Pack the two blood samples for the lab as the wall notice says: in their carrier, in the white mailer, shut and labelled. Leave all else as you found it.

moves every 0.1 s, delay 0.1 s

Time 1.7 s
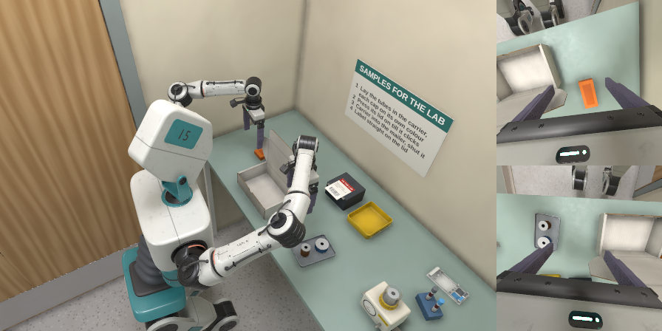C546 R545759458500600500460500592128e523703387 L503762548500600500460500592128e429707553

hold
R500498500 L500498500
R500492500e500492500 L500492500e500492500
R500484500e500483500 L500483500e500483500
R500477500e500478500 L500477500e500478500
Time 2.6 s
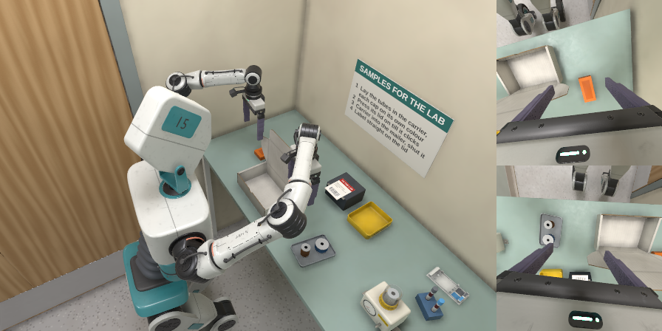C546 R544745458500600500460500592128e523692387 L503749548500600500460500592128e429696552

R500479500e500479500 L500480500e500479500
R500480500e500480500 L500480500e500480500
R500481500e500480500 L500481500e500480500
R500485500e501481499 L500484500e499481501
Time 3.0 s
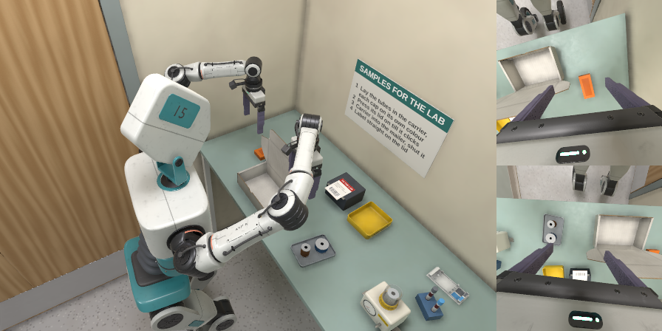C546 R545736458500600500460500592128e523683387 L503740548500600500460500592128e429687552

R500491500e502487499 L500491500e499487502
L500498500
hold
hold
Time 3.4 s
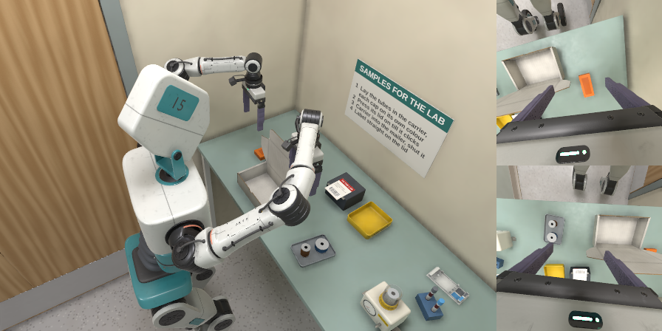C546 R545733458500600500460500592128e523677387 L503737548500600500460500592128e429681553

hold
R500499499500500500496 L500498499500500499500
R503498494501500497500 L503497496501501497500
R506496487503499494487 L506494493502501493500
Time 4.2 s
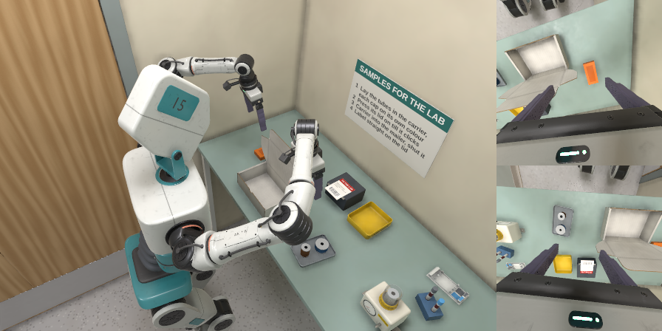C546 R551728444522597511458499591103e521675364 L509730540527596508465502594128e420681554

R519484458509498481500 L519475471508505473500e476500502
R516486465507498484496 L519474471509505473500e480499500
R512490475505499488500 L519474471509505473500e485500500
R508494484503499492500 L519473471508505474500
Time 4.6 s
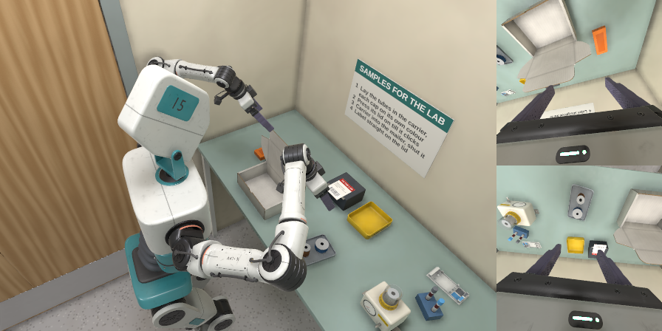C546 R558722429545586523455499589090e515680341 L517719527564575517473502596128e411681555

R504497492 L516475474507504477500
L513479477506504480500
L510484483504503485500
L506490489503502490500
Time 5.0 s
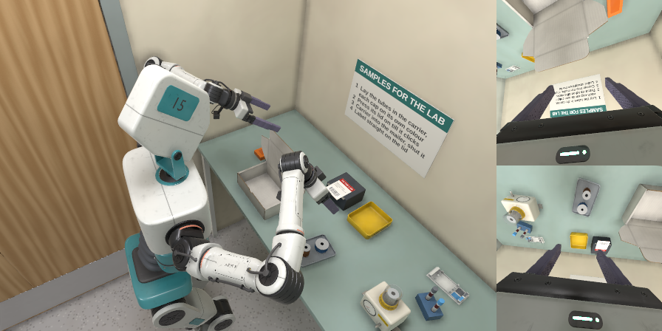C546 R559721427547585524455500589090e514681338 L523710517583553518478500598128e410680555

L503495494502501495500
hold
hold
hold
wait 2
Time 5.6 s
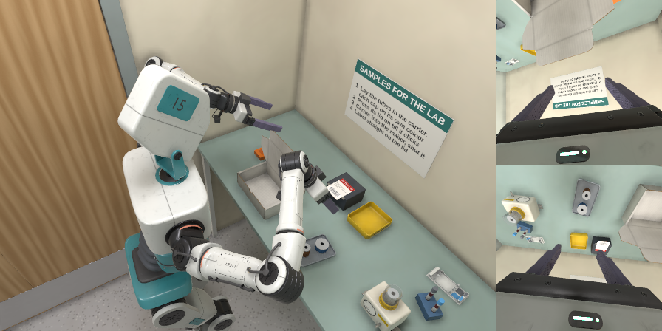C546 R559722427547585524455500589090e514681338 L524708515586547519479500598128e411680554

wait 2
L501493493500503500500
L501485484500505500500e499492495
L502476471500507500500e503484490
L503470460500510500500e508481487
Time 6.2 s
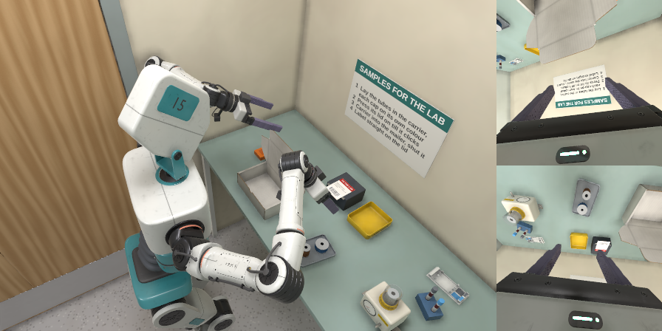C546 R559722427547585524455500589090e514681338 L524705512587547515483500599128e411679554

L504469452500512500500e511479485
L504470449500512500500e514478482
L504472448500512500500e515481482
L504475451500511500500e515485484
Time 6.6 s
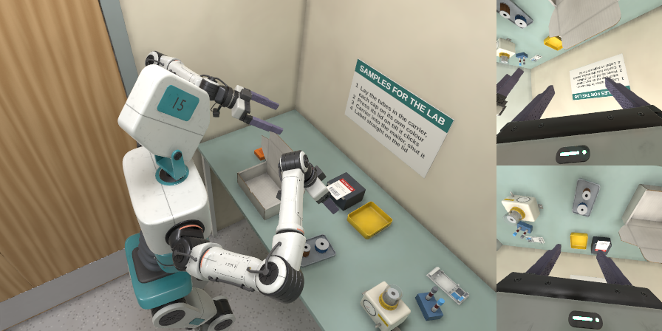C546 R559721427547585524455500589090e514681338 L526691490588547499501500600128e417667545

L503480463499510499500e511490489
L502486475499508499500
L500493489
L500499496
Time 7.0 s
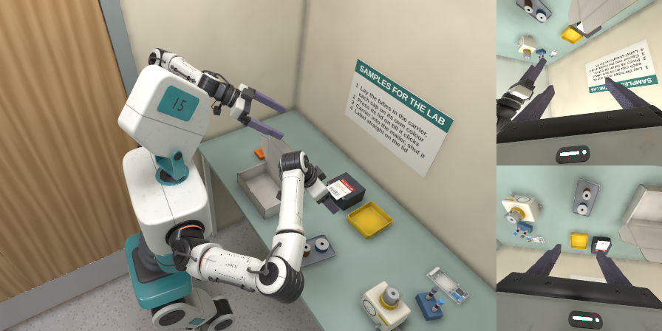C546 R559721427547585524455500589090e514681338 L526683475587547488514500599128e421664541

hold
hold
L500500501
hold
L500500501
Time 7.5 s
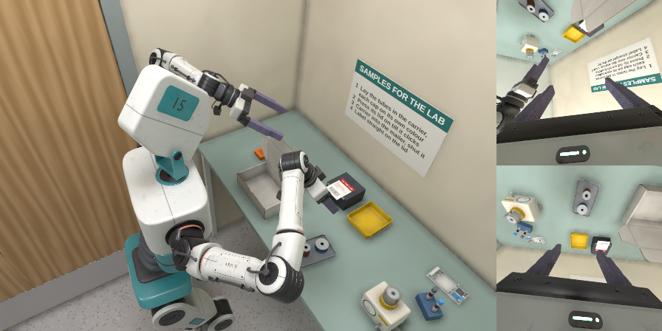C546 R559722427547585524455500589090e514681338 L526683475588547488514500599128e421664541

hold
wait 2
B499500498
B497500491
B493500480
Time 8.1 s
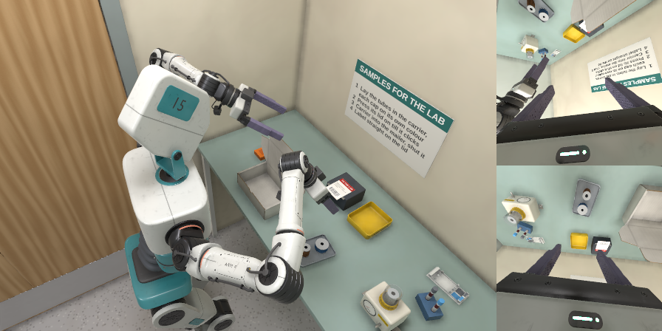C546 R559722426547585524455500589090e514681338 L526683475587547487514500599128e421664541

B490500469
R499499498 L500499499 B486501460
B483501452
L500500499 B481501443
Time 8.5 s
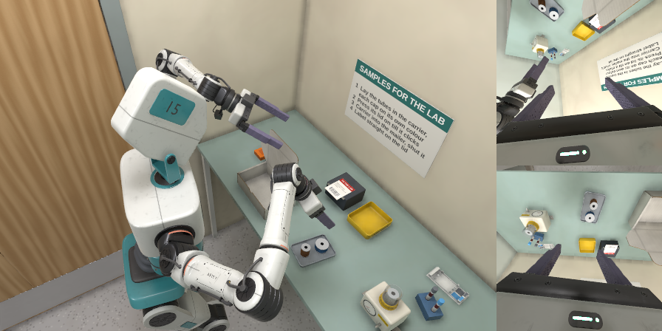C546 R554722410549585519465500593090e502681329 L526683462586547478524500597128e427664540

R500500499 B479501436
B476501430
B474502426
B474502423
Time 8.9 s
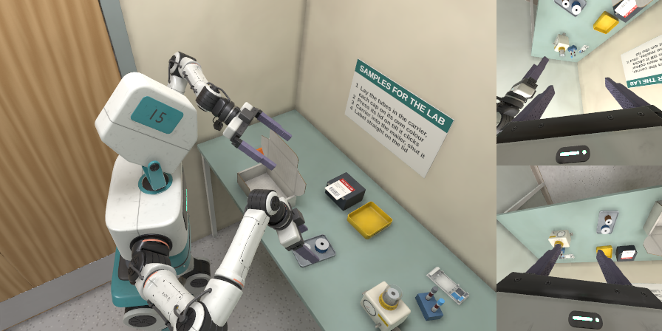C546 R538722381552585509484500599090e473681313 L522683438580547462543500590128e439664534

R499499500 L499500500500501500500 B473502421
R500500500500501500500 B473502420
B473502421
B474502424
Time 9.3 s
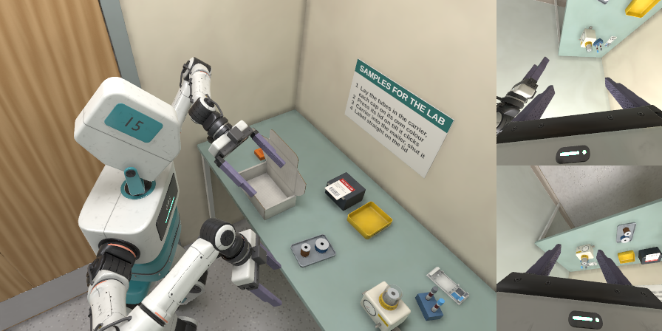C546 R509721349553585494511500599090e423681300 L508683407566547441566500575128e456664521

B476502427
B477502432
L501500501 B479501438
B482501446
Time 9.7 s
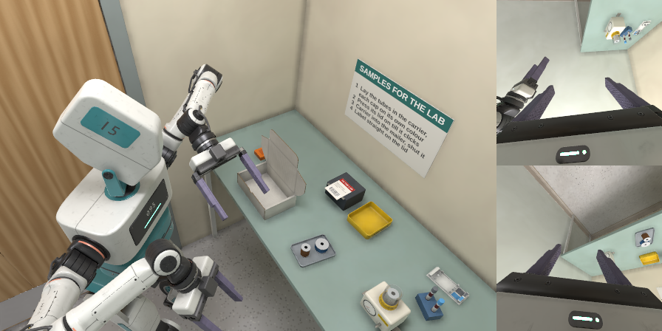C546 R481721330550585483532500595090e387681299 L493683387553547429580500560128e465664509

B485501454
B487500463
R501500501 B491500473
B494500484
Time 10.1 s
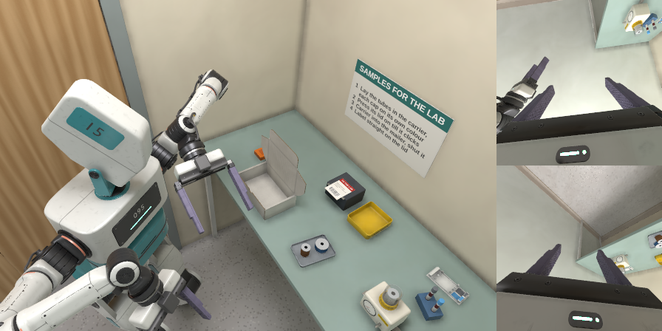C546 R465721322548585478542500591090e370681302 L483683378545547424586500551128e468664503

R502501501500499500500 L502500501500499500500 B498500494
B506500501
R501500500 B517500507
B529500512
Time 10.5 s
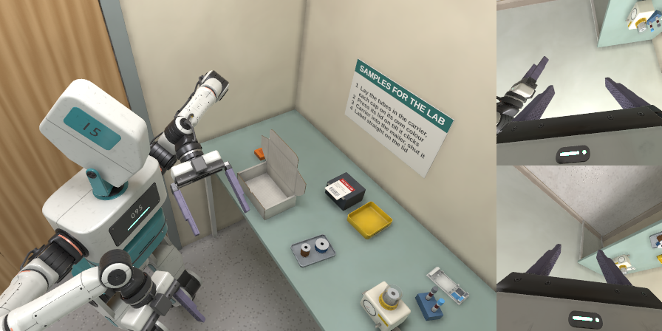C546 R466721321549584478542500591090e369681301 L484682377545547424586500550128e471664500

B540500516
B550501519
B557501522
L502501500 B562502524
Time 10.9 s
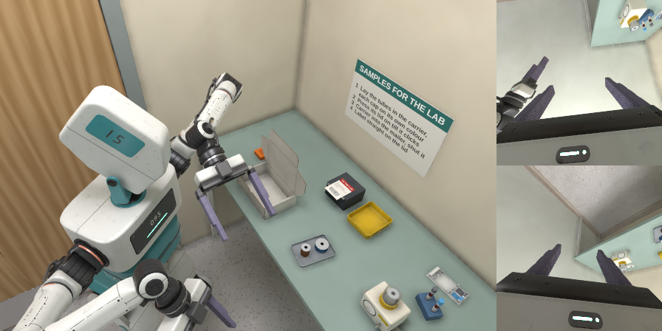C546 R490721316550585481537500593090e394681292 L505683373549547426583500555128e485664495

B564502526
L500500501 B565502526
B563501525
B559501523
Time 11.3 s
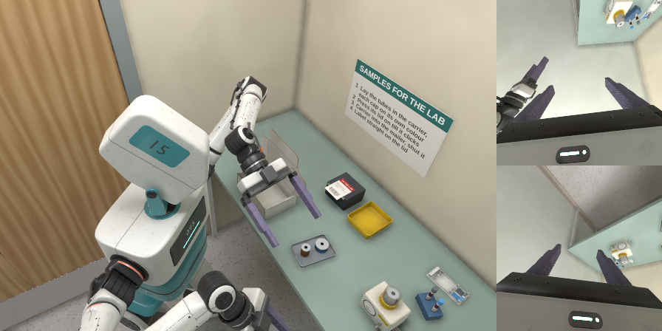C546 R524722312551585484530500596090e430681280 L535683370554547430579500561128e505664491

B552501521
B544501518
B534501514
B523500509
